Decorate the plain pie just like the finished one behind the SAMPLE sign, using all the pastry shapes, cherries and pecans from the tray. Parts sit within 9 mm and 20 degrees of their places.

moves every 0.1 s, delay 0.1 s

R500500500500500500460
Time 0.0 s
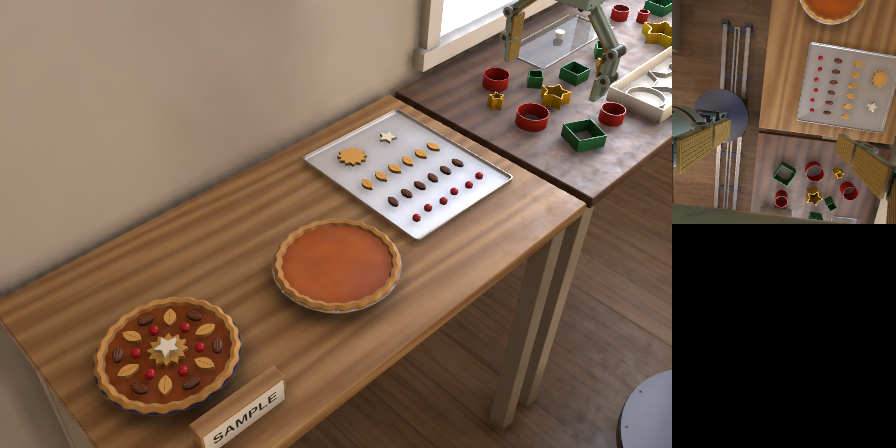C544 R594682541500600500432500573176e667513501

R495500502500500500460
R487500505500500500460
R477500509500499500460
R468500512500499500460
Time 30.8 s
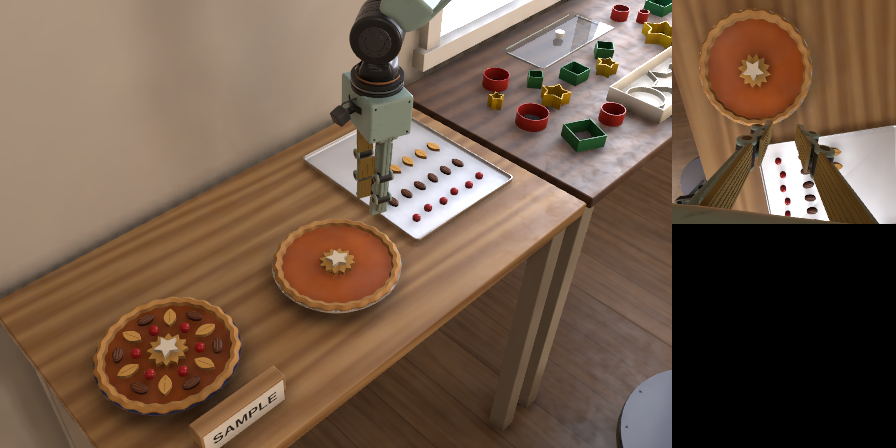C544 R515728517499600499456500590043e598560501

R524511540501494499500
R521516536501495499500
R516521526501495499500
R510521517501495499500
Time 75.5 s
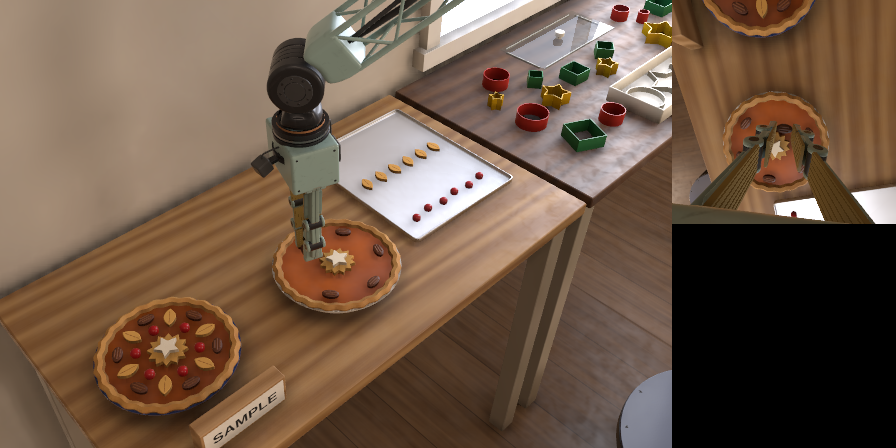C544 R481731479501600501460500592028e579584475

R494510494499501502500
R498506499
hold
hold
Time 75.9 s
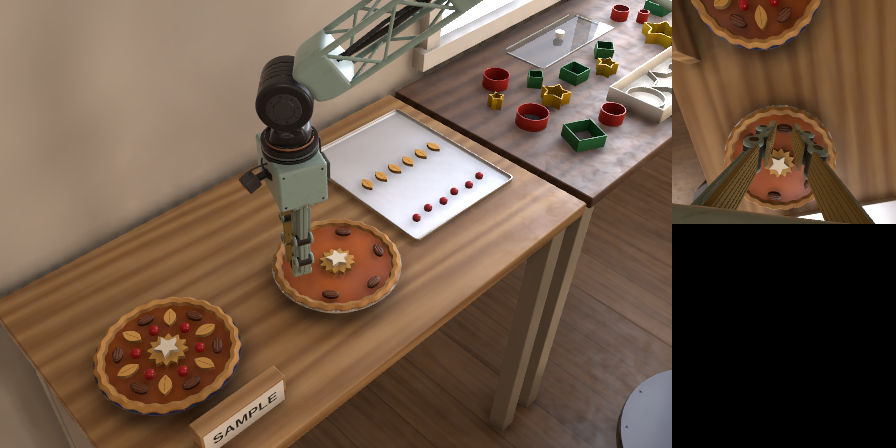C544 R478734477500600500462500592028e577586474

hold
R500504500
R500509500
R500512500
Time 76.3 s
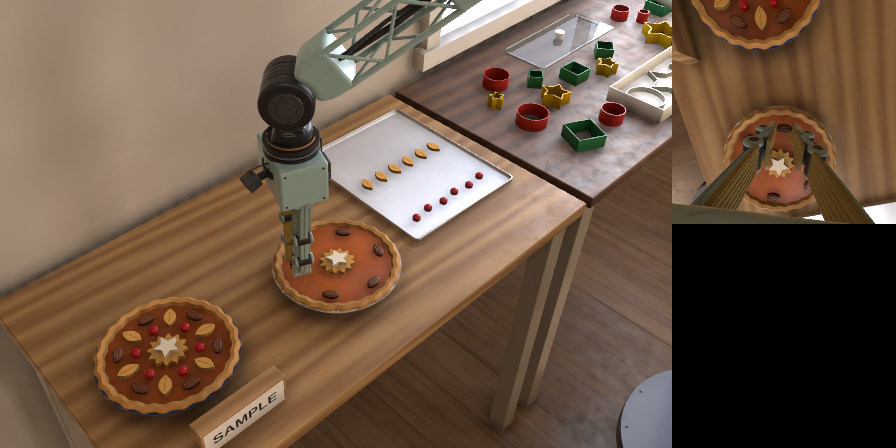C544 R478735477500600500461500592028e577586475

R500511500
R500508500
R500505500500500500506
hold
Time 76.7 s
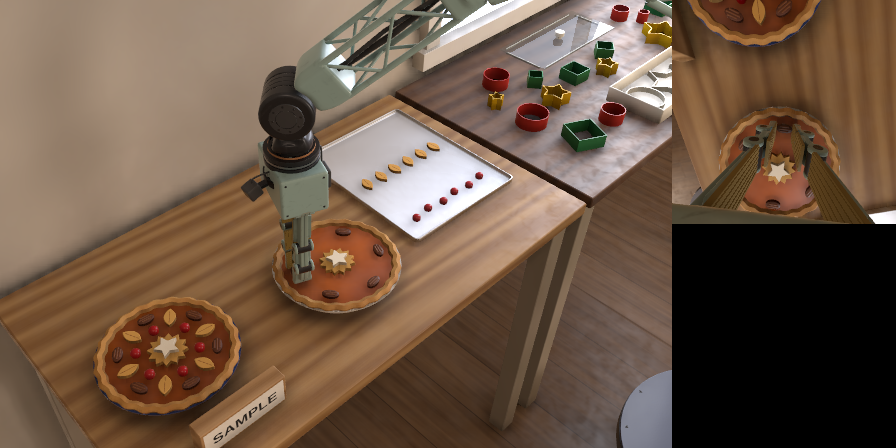C544 R478739477500600500461500592028e576588475

hold
hold
hold
hold
R500492500
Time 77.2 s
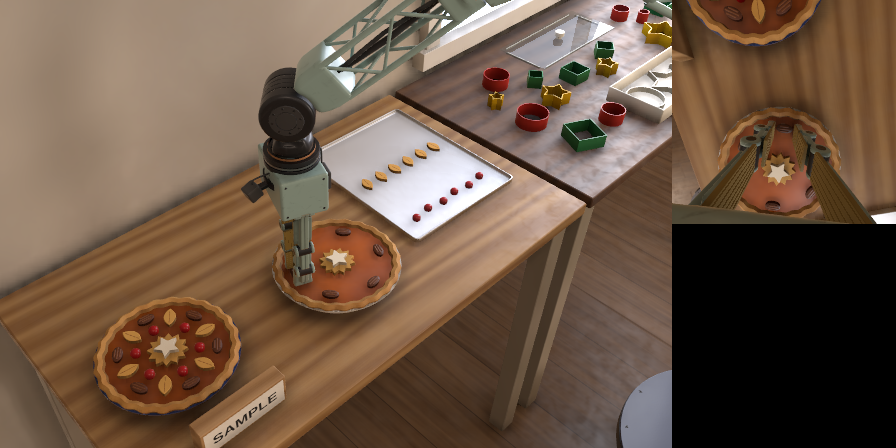C544 R478740477500600500461500592034e576588475

R502484501
R509477507500499500500
R519477515500497500494
R530481524500495499500
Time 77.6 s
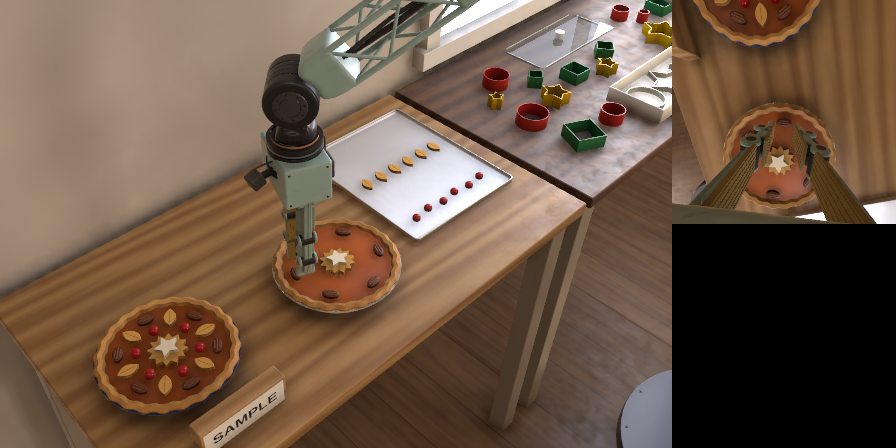C544 R482732479499600500460500592034e580581476

R538487529500494499500
R541494532500494499500
R542496533500494499500
R542497533500493498500
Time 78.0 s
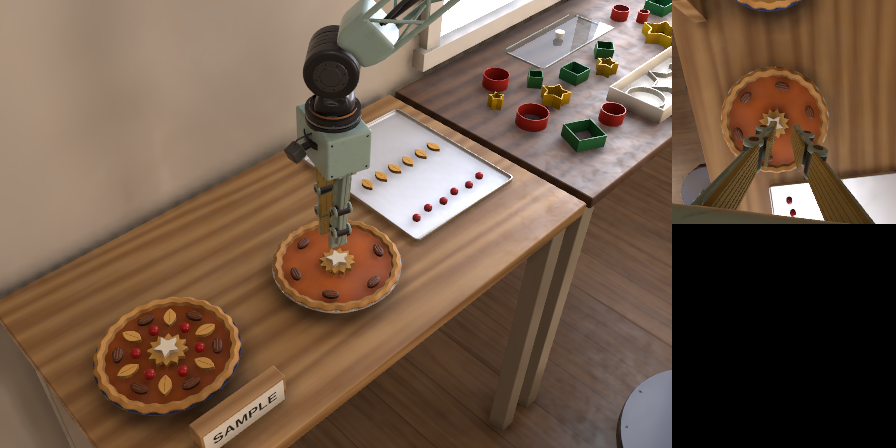C544 R498728492498600500452499588028e589568484

R542499533500493498500
R542500533500494498500
R543501533501494498500
R542503533501493498500
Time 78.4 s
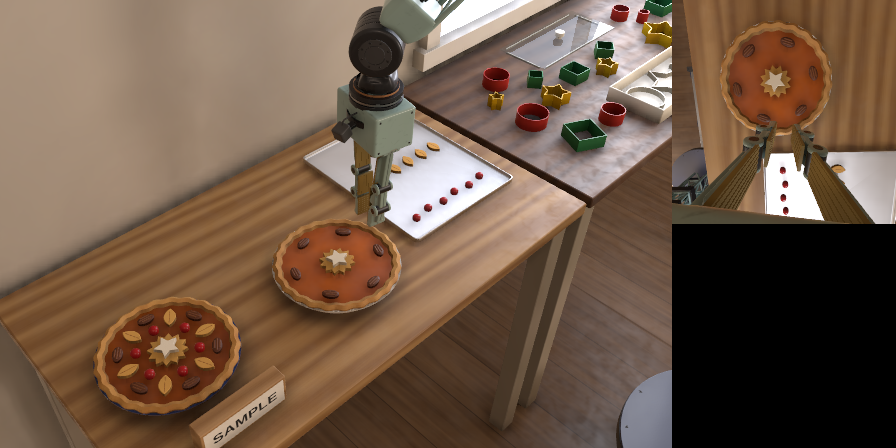C544 R515728506498600499444500583029e598559493

R541507532501493498500
R539512531501494498500
R535516527501494498500
R526520520500494498500
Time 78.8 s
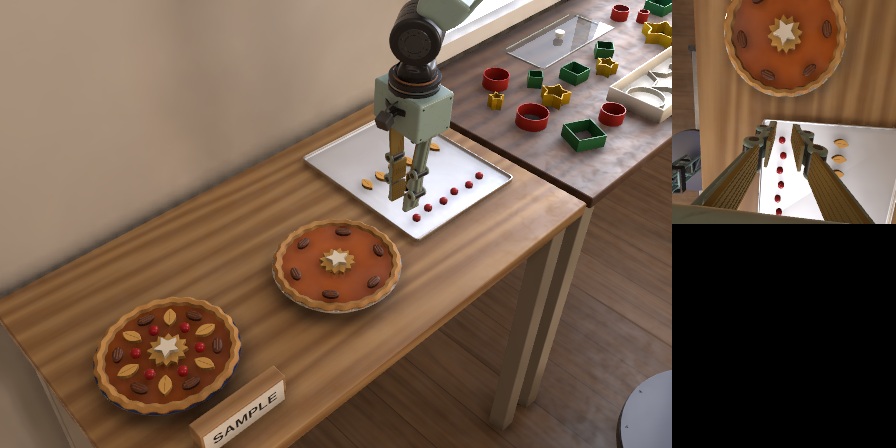C544 R531732519498600500436499577028e603555501

R517522513500495498500
R508518506501497499500
R504512502501498499500
R501505501
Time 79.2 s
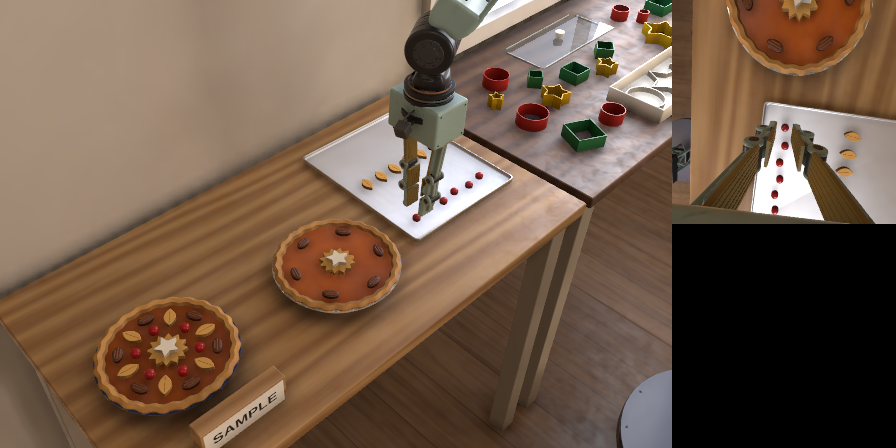C544 R536740523499600499432500573028e601558505

hold
hold
hold
R499508500
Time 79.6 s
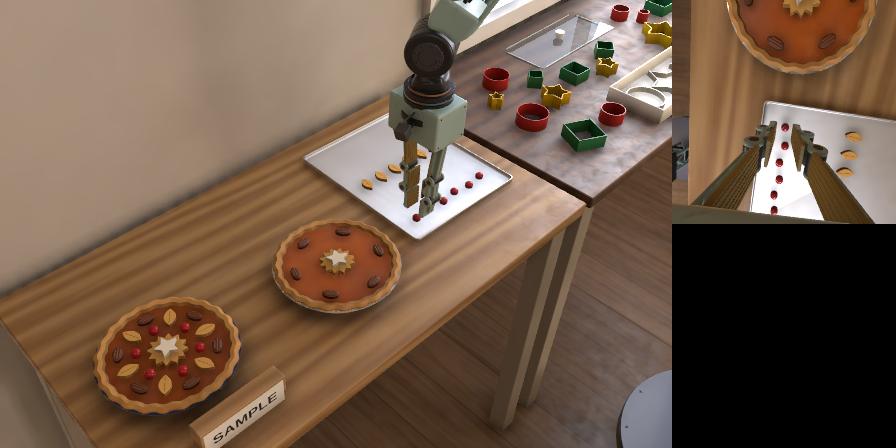C544 R536740523500600500432500573028e601558505

R500515500
R500518500
R501513500
R500507500
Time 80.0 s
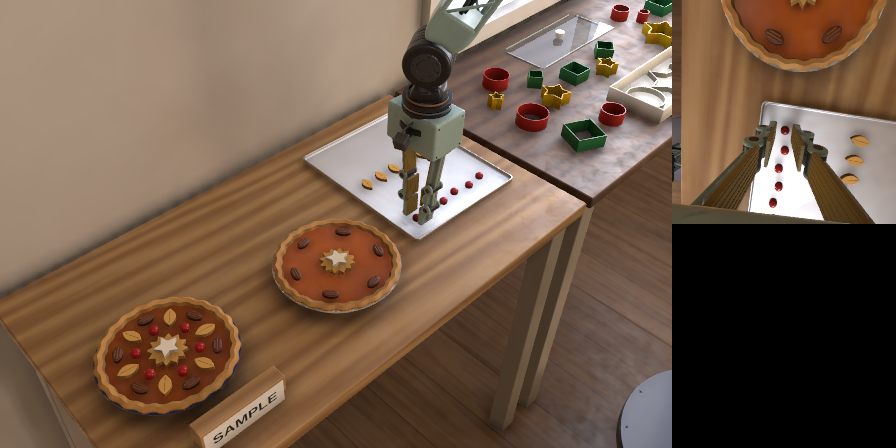C544 R536746523500600500432500573028e598562506

R500505500
hold
hold
R500500500500500500485
hold
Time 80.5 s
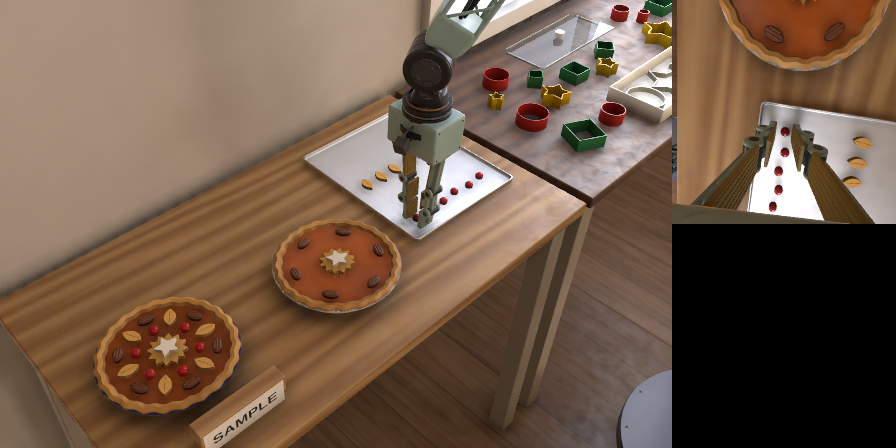C544 R536747523500600500432500573028e597563506

hold
hold
hold
hold
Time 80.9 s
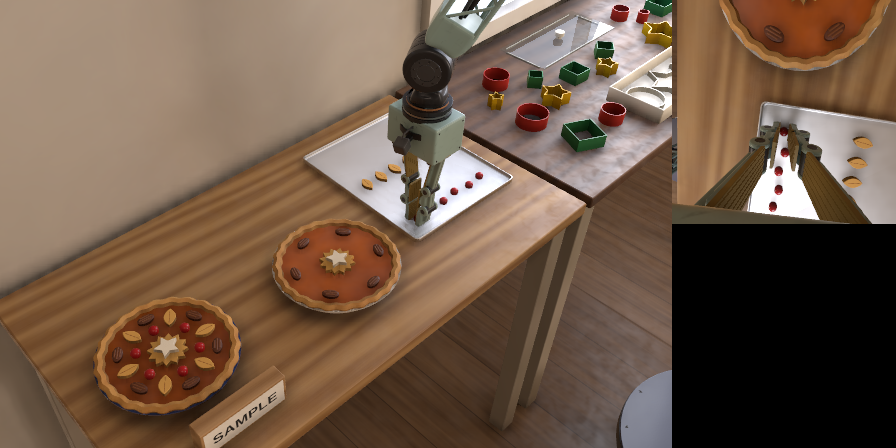C544 R536747523500600500432500573015e597563506

R500491500
R499481499
R495470495500497500500
R490466488500493500500
R481468477500489500500
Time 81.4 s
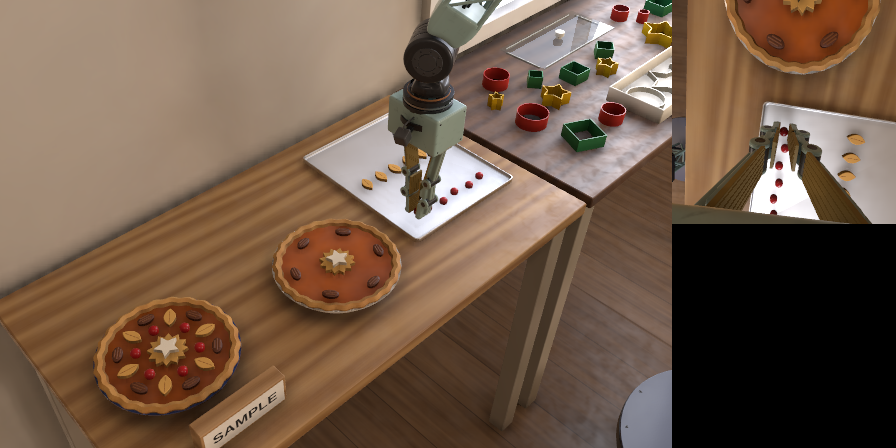C544 R535739522500600500430500571015e602557503

R472474466500486500500
R465483459500485499500
R464490456500485499500
R463496456500485500500
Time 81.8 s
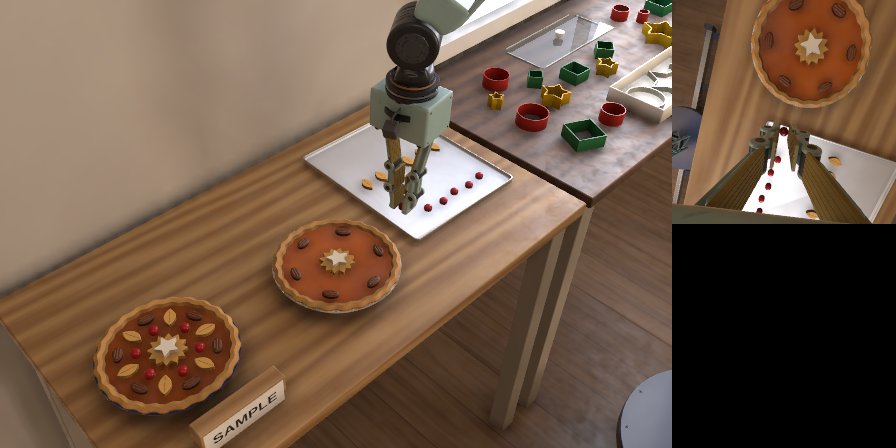C544 R523728507500600500417500556015e600556492

R463500456499485501500
R463501456499486501500
R464503456499486501500
R464505457499486501500
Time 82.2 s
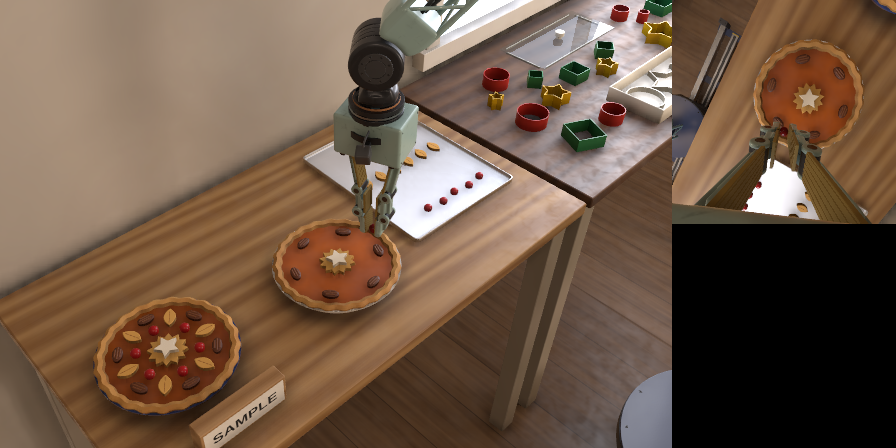C544 R509728489501600501408501538015e592563480

R467508460499486501500
R473511468499487502500
R480513475499488502500
R488512486499492502500
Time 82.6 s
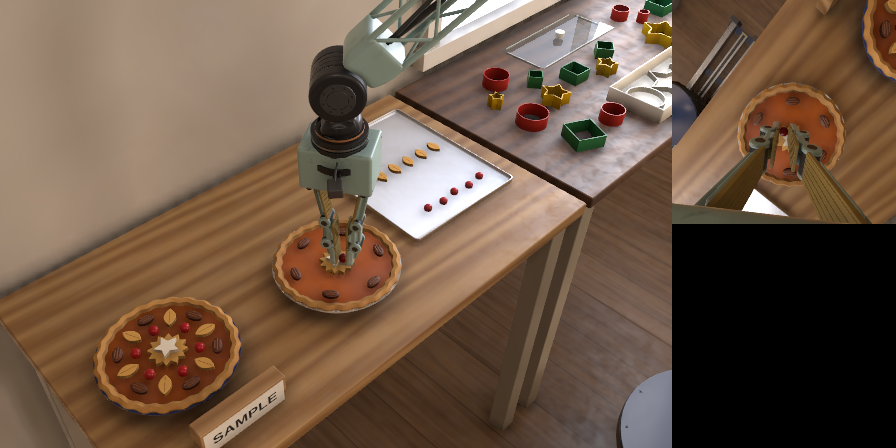C544 R496731474502600501402501519015e586572472

R494510493499496502500
R498505499499498502500
hold
hold
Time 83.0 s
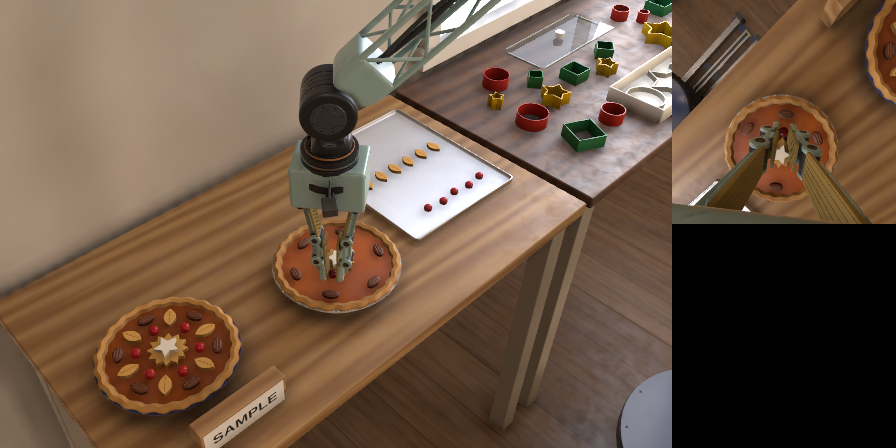C544 R494734471500600501401500513015e584574471

hold
R500505500
R500510500
R500513500
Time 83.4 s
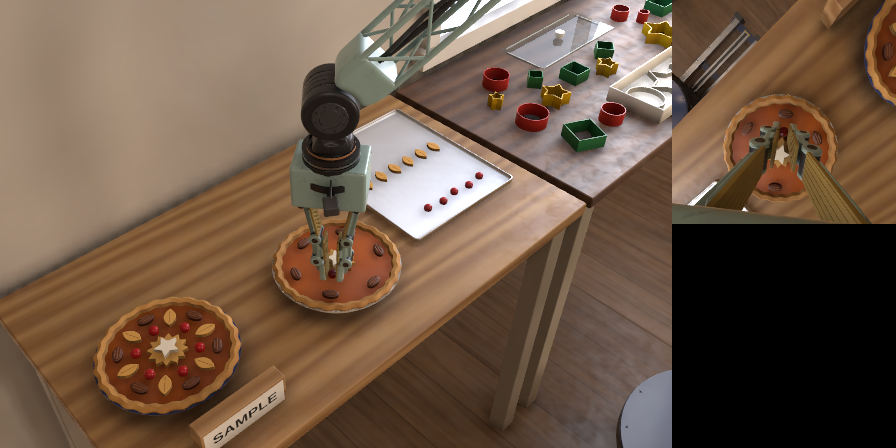C544 R494736471500600500401500513015e584575471

R500511500
R500507500
R500504500500500500505
hold
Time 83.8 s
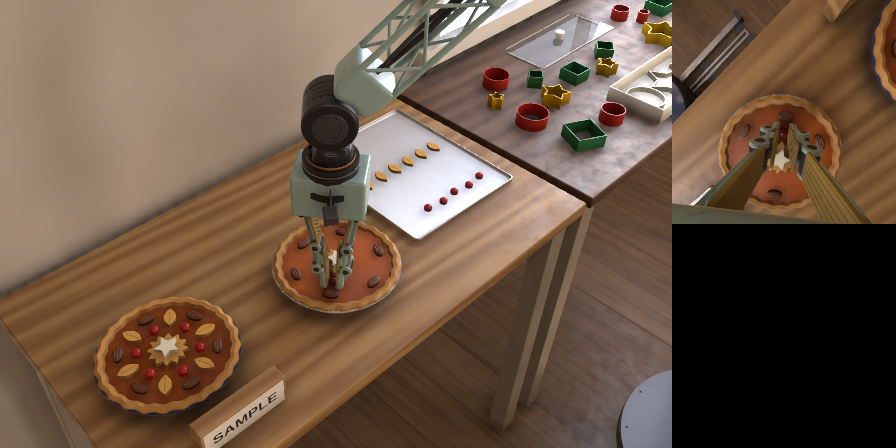C544 R494740471500600500401500513015e583577471

R500501500
hold
hold
hold
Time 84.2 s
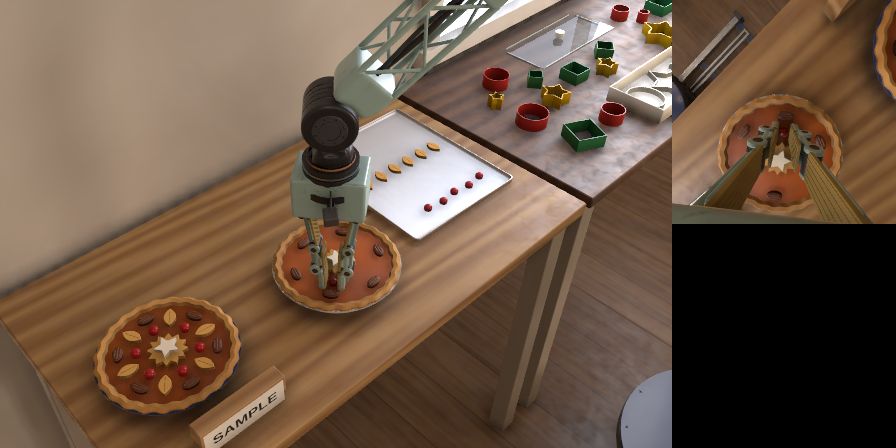C544 R494740471500600500401500513020e582577471

R500491500
R502482502500501500500
R508476509500505500500
R516478519500510500509
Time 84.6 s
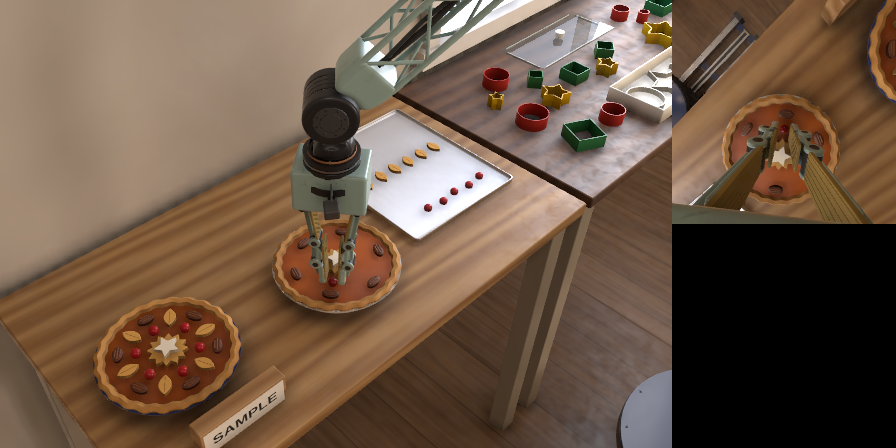C544 R495734472500600500401500516020e585572472

R525482531500515500500
R532487538499518499500
R535493542499519499500
R535497543500520499500
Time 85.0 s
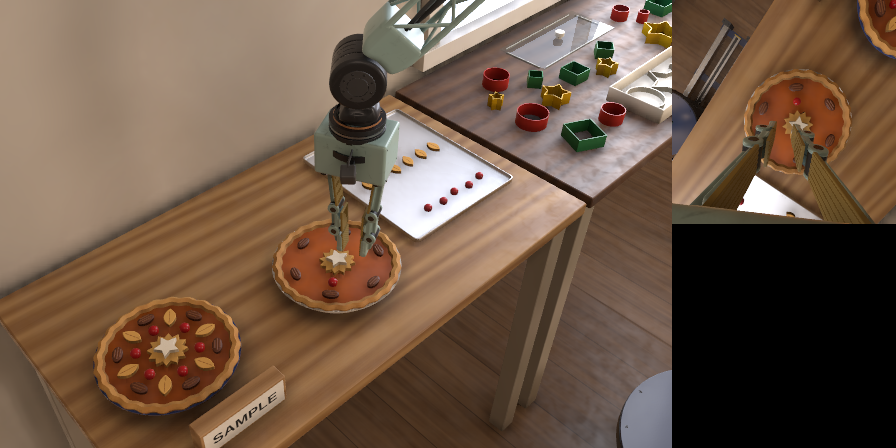C544 R507728487499600499408499539029e593562481

R536498542501520499500
R535499542501520498500
R536500542500520498500
R535501543500519498500
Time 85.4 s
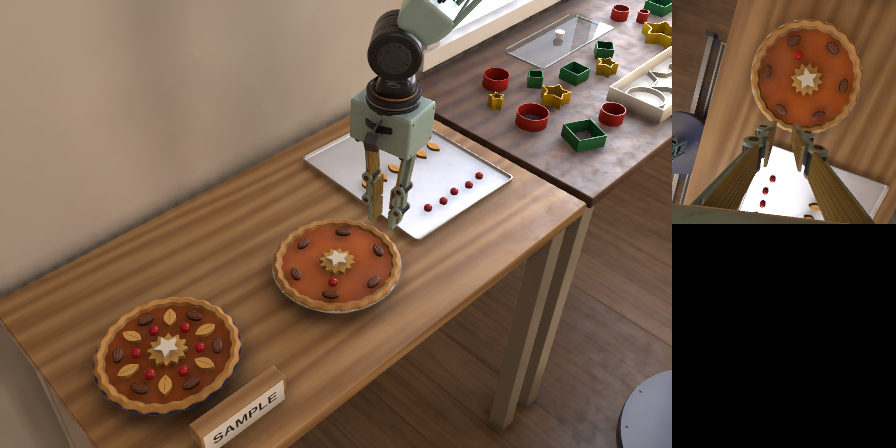C544 R521728505498600499423499564029e600555492

R536503543501519498500
R534507542501520498500
R532511539501520498500
R529516536501519499500
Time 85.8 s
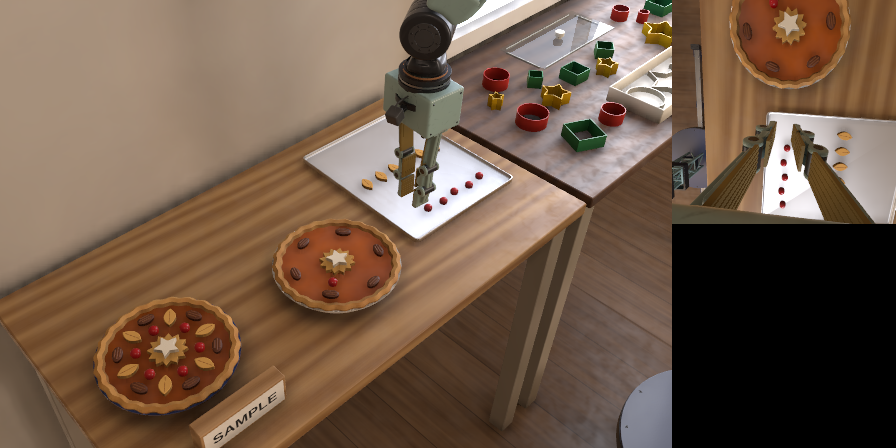C544 R535730522499600499444500583029e606552504

R523521526501517499500
R515522517501515499500
R507518509501511498500
R503512503501506499500
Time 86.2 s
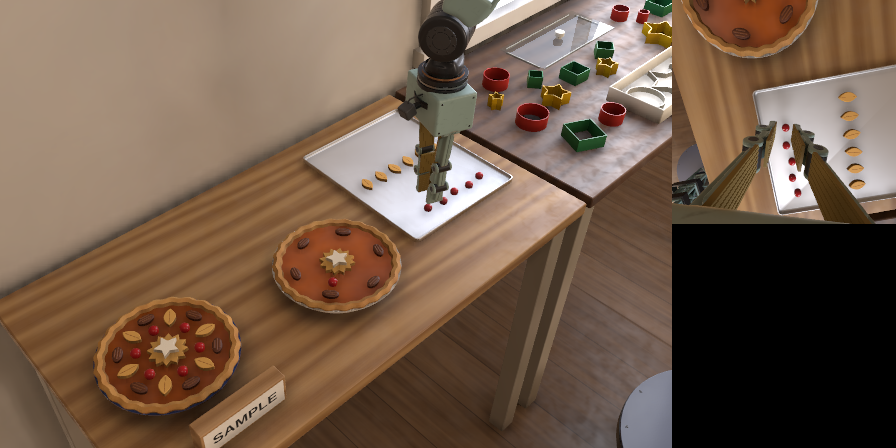C544 R542739531499600499463501593029e605556511

R500506500
hold
R499500500501500500500
hold
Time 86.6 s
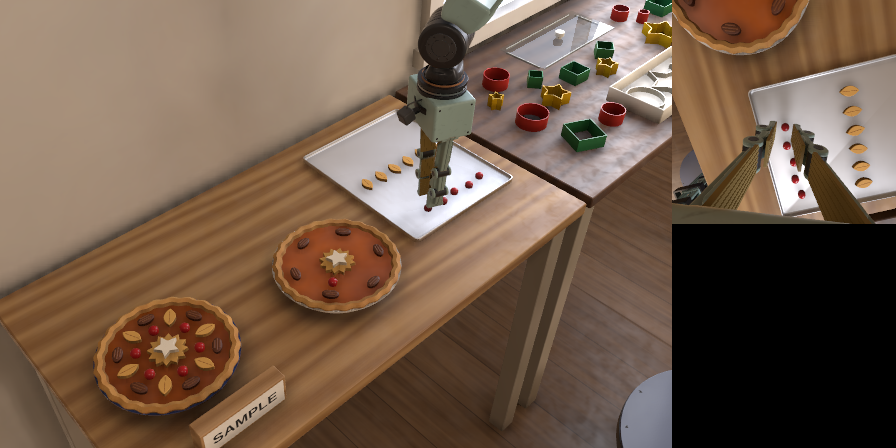C544 R542740531500600500465500594029e604557510

R500500500
R500501500
R500507500
R499514501
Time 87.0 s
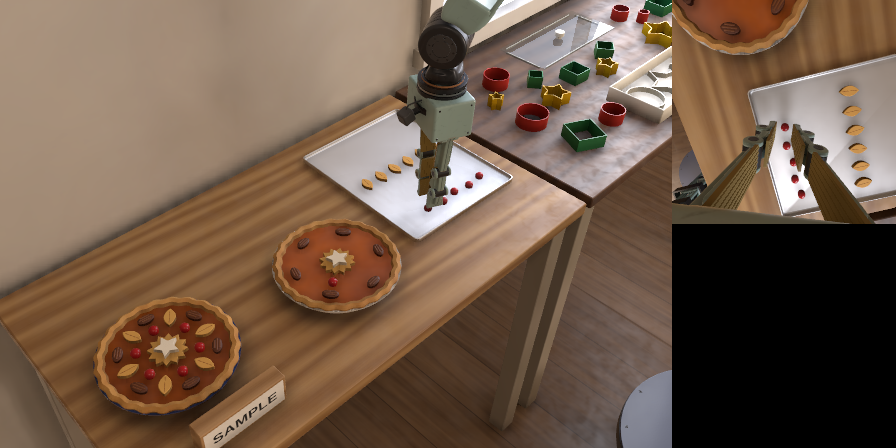C544 R542741531500600500465500594029e603557510

R500517501
R500514500
R500508500
R500504500
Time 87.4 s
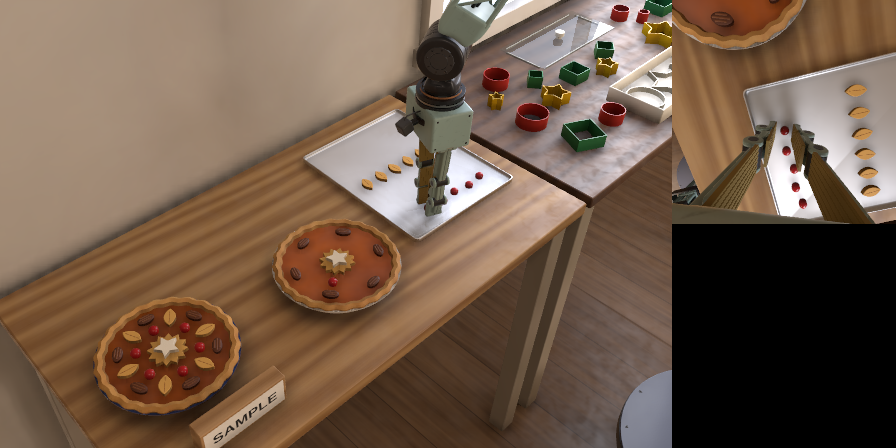C544 R542747531500600500465500594029e600561512

hold
hold
hold
R500500500500500500484
hold
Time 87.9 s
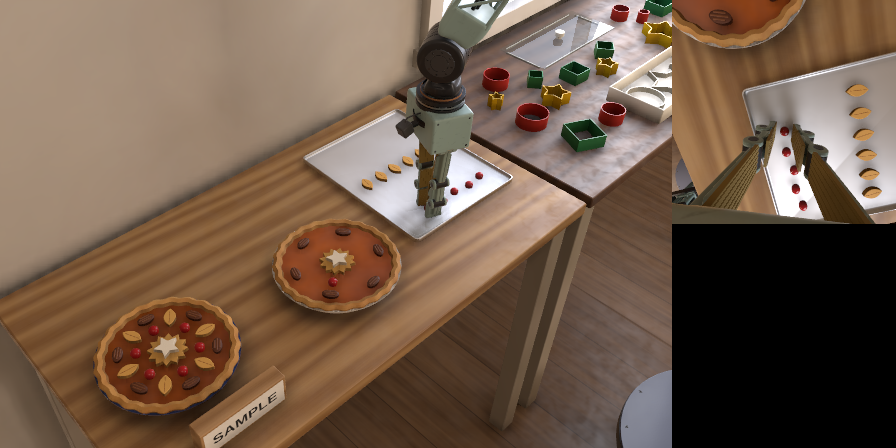C544 R542747531500600500465500594029e600561512

hold
hold
hold
hold
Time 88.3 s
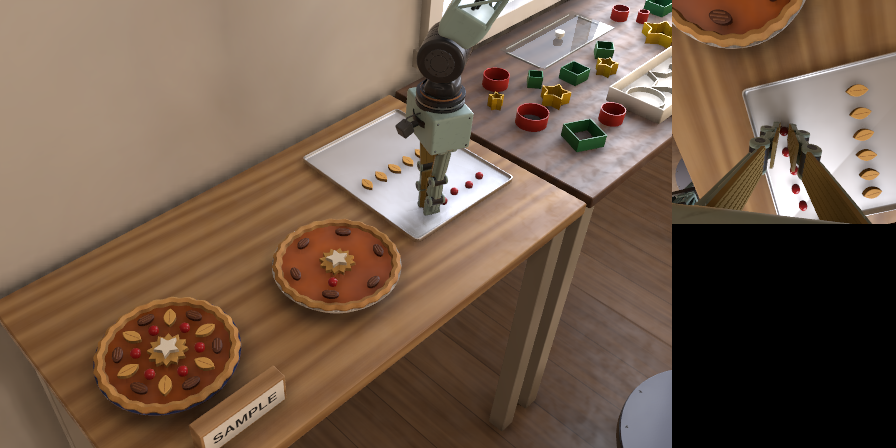C544 R542747531500600500465500594015e600561512

R500492500
R499483499500501500500
R497473496500505500500
R494470491500509499500
R488470481500513499500
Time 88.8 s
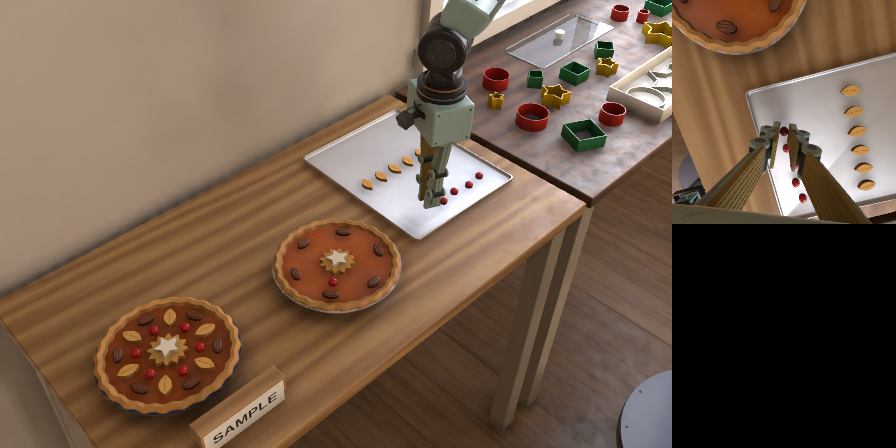C544 R542740530499600500470500595015e605555509

R481473472500517499500
R476481465500518499500
R473487461500518500500
R472493459499518500500
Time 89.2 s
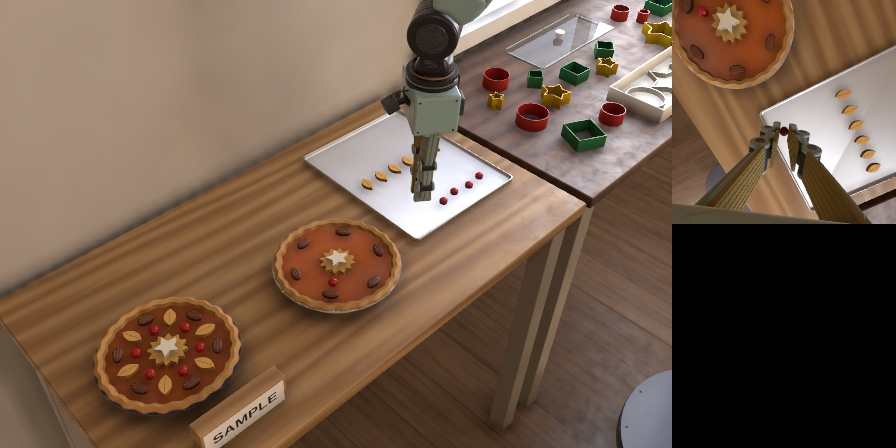C544 R534729518500600501493499600015e604552498

R472497459499519500500
R472500460499518500500
R472500459499518501500
R472502459499518501500
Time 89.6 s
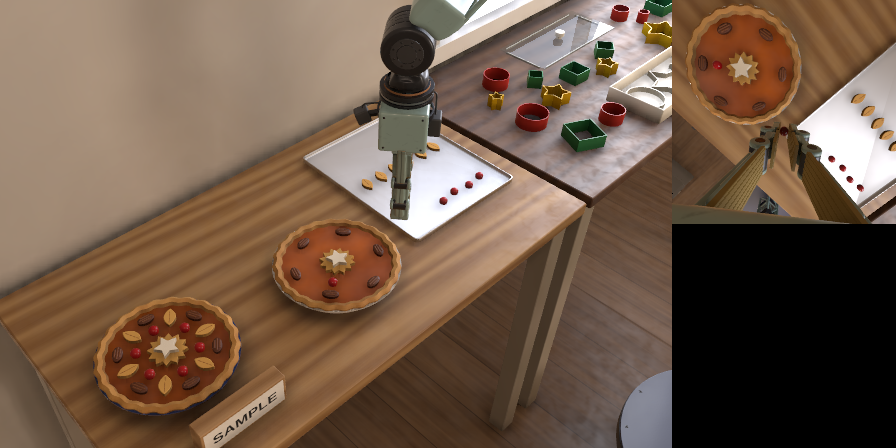C544 R522728501501600501519499598015e599556487

R473503460499518501500
R474505462499518501500
R476507464499518501500
R480511470499516502500
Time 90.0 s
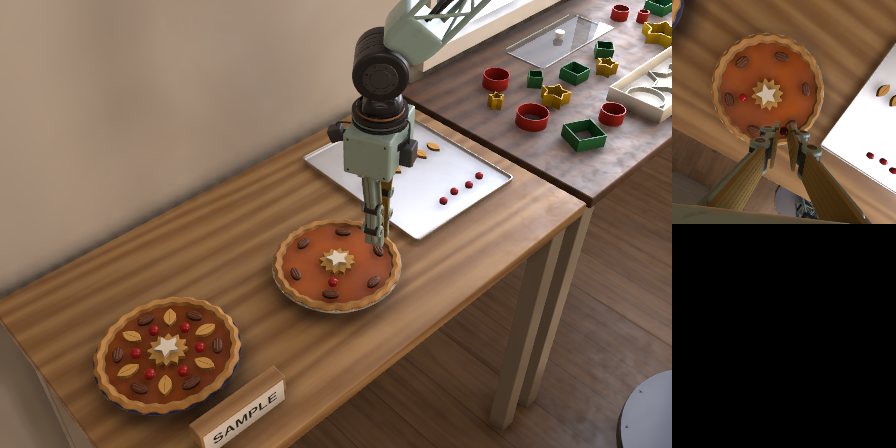C544 R512729484501600501545499589015e593562478

R485512478499514502500
R492511488499510501500
R495508495499505501500
R499505499499502501500
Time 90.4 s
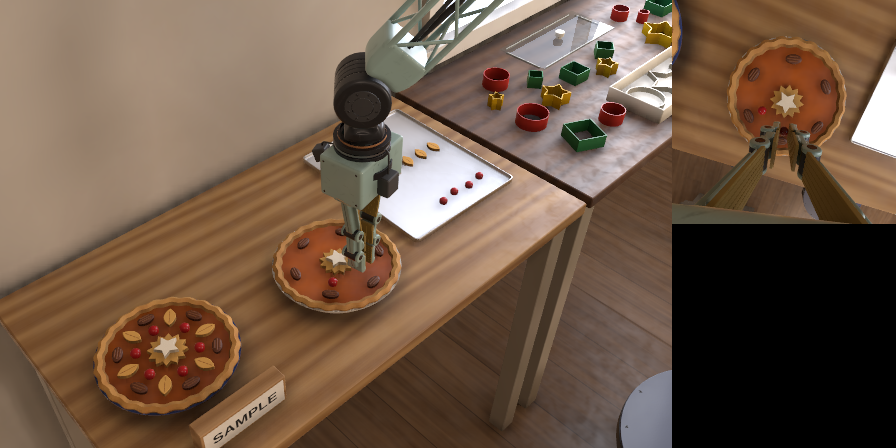C544 R506734476501600501560499580015e589567474

hold
hold
hold
R500505500
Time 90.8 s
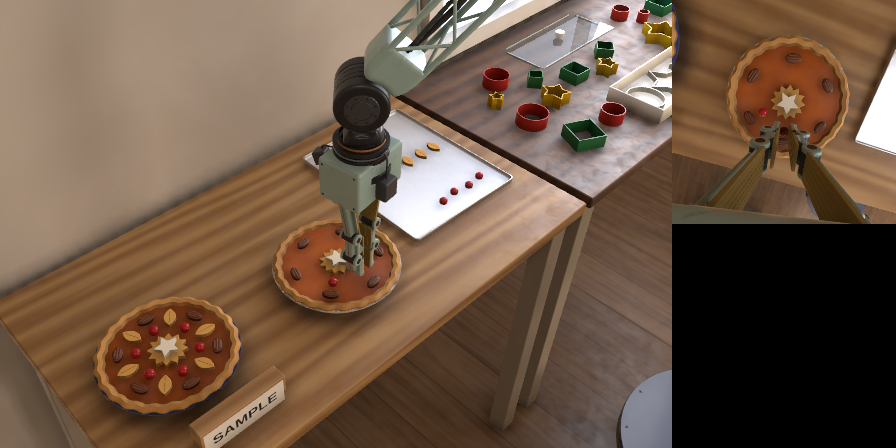C544 R506734476500600500561500579015e590567474

R500509500
R500512500
R500511500
R500507500
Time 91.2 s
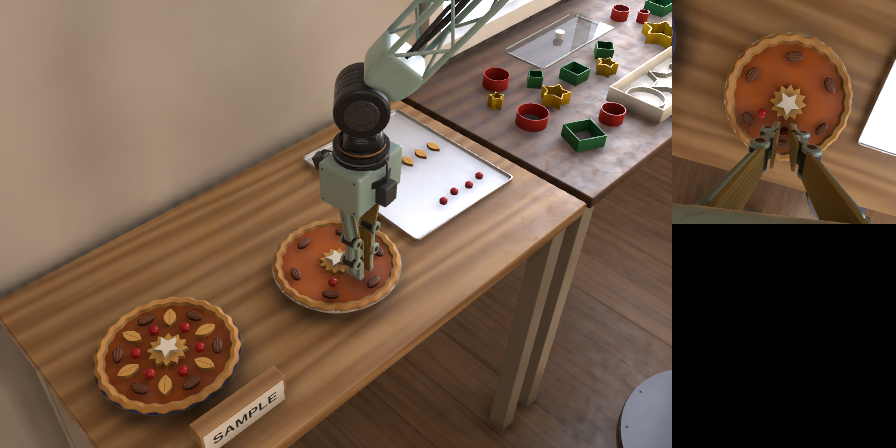C544 R506738476501600500561500579015e588569474

R500504500500500501505
hold
hold
hold
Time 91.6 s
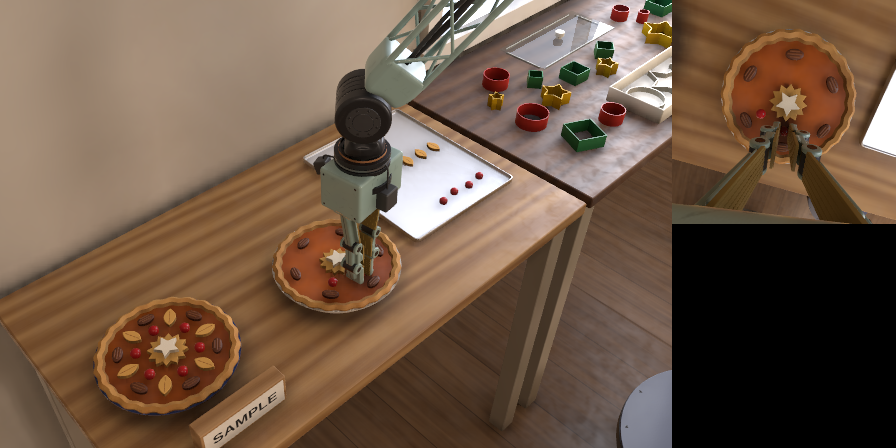C544 R506740476500600500561500579020e588569474

hold
hold
R500492500
R501483501
R507476509
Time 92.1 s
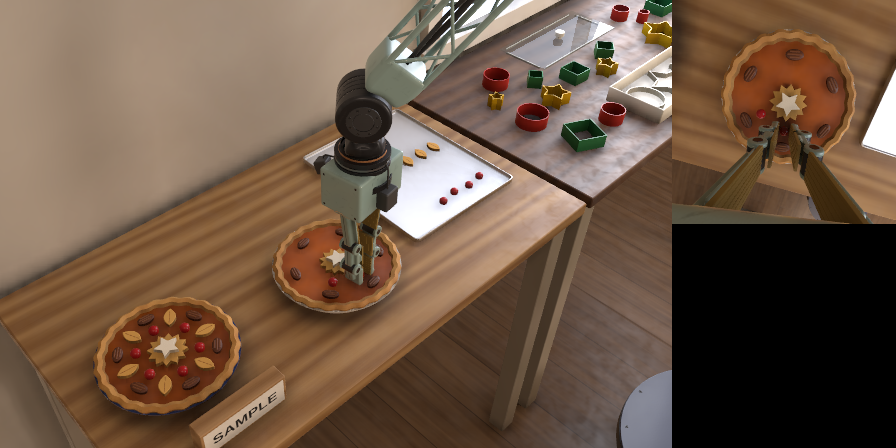C544 R506738476500600500561500579020e589567474

R515477520500499499507
R524483532
R529488538500498499500
R532494542
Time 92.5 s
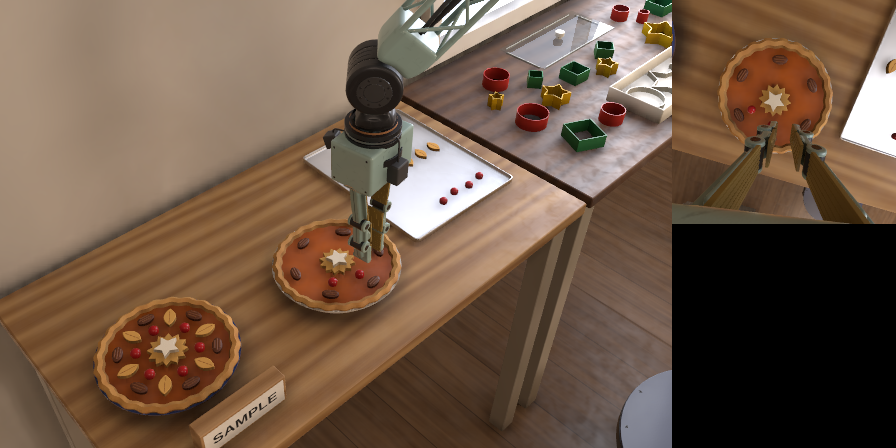C544 R513729485500600500560500580027e596559481

R533496543500498499500
R533498543
R533499543501498499500
R533500543
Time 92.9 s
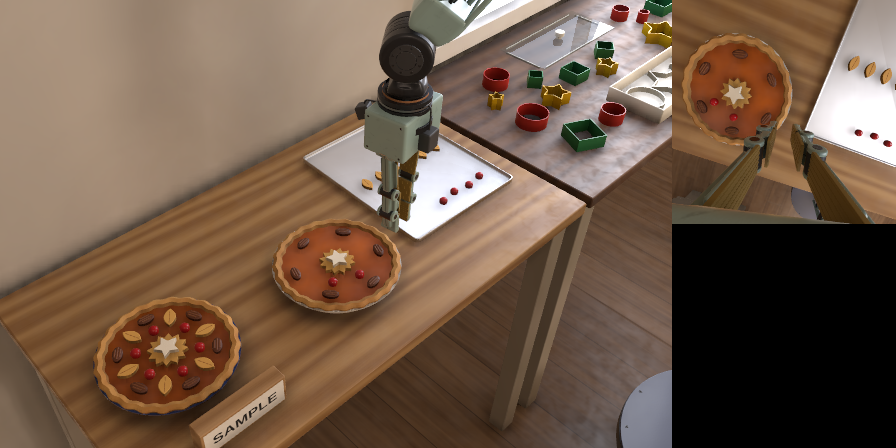C544 R526728503499600499558501581027e603552493

R533501543501498498500
R533504543
R532507542501498499500
R531511540501498499500
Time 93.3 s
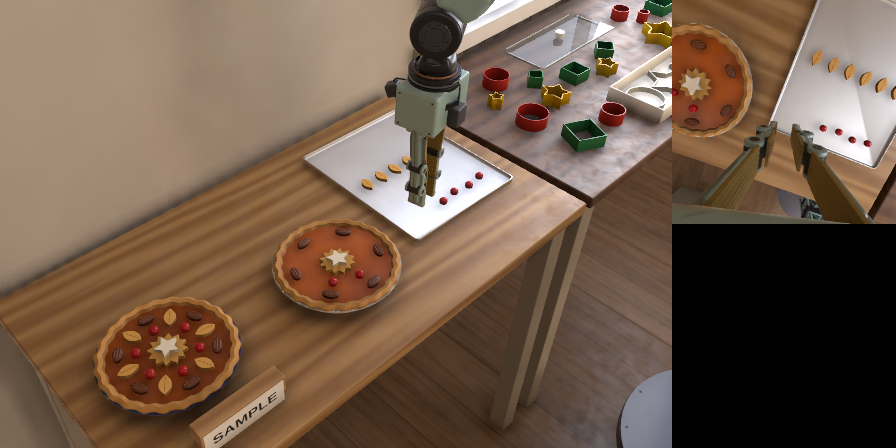C544 R540729521499600499556501583027e609549505

R527515536
R520521527501499499500
R513522517
R507519508502499499500
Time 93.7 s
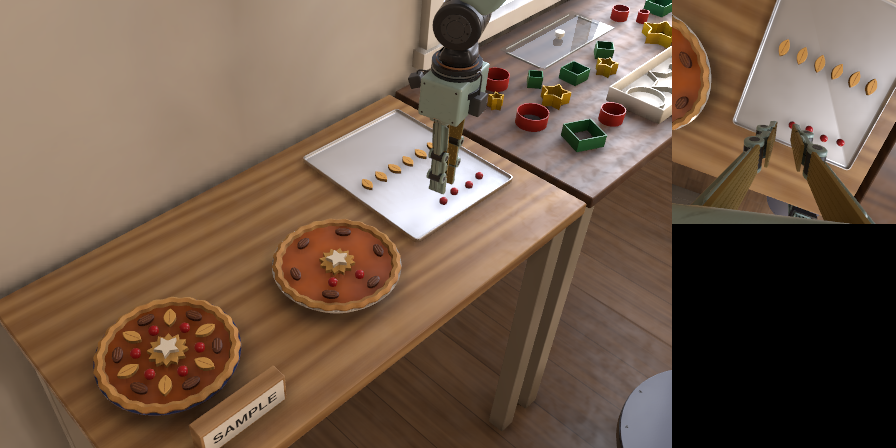C544 R550736535499600499554502584027e610552514

R503513503
R500505501
hold
hold
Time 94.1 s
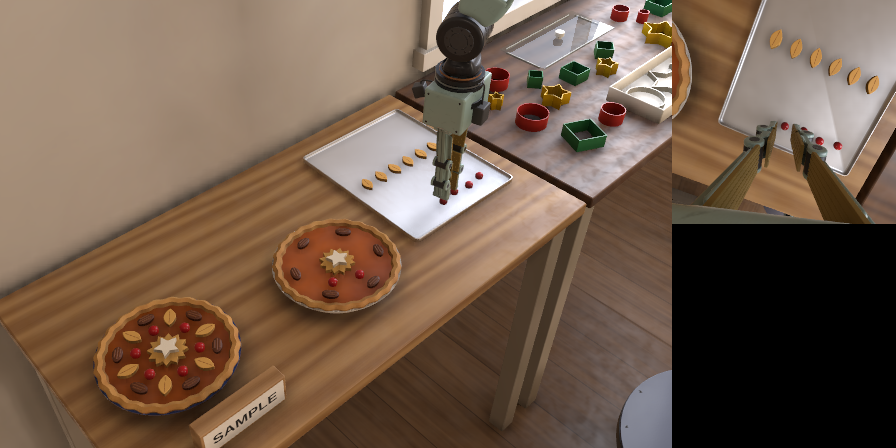C544 R551740536500600500553500585027e608554515

hold
R500508499
R501515499
R501518499
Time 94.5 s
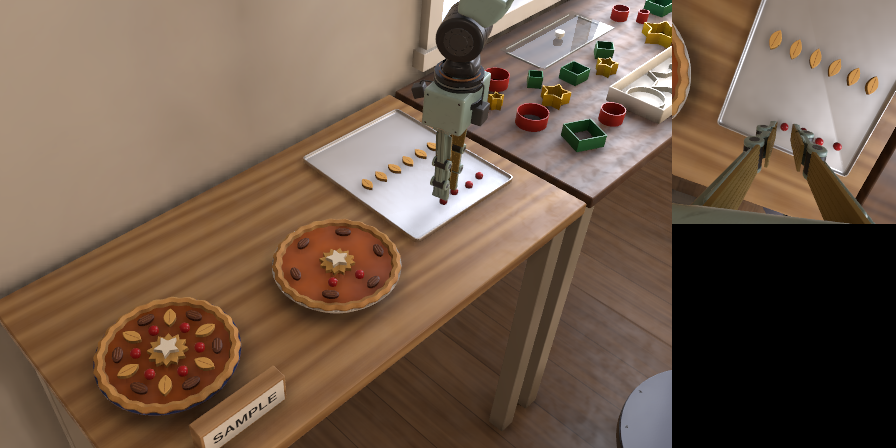C544 R551742536500600500553500585027e606556515

R500513500
R499507500
R500504500
hold
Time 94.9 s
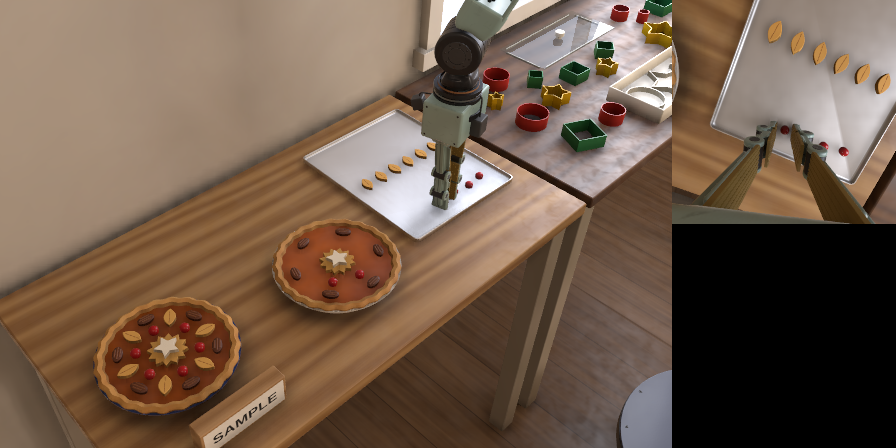C544 R551747536500600500553500585027e604559516

R500501500500500500486
hold
R500500500
hold
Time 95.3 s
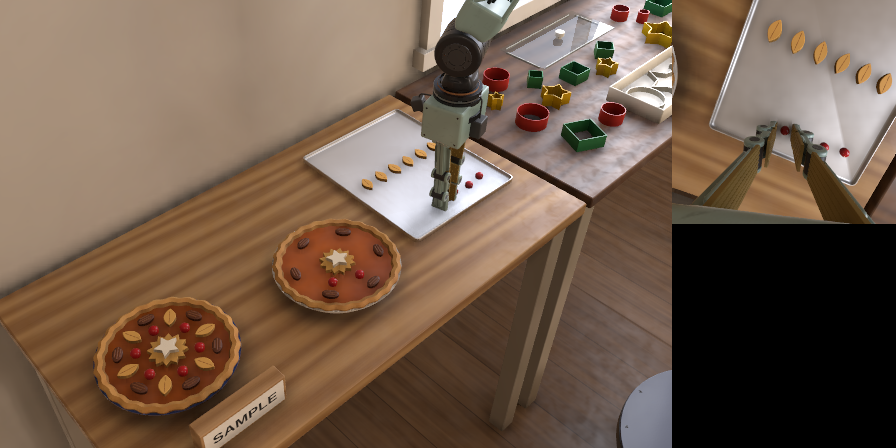C544 R551747536500600500553500585018e604559516

hold
hold
R500492500
R499482499500499500500
R496471495500495500500
